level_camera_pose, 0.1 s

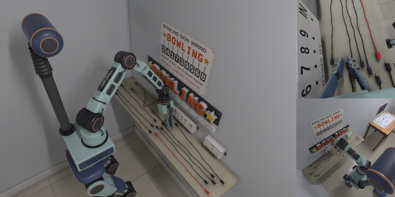R 159 1180 985, 22 93 -28, -79 0 -62, 18. Base. Camera 1205, 0 68 73, 100 -1 0
R540795496522593472421500438018 B500500500

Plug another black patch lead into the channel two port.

R538795498522593472421500439018
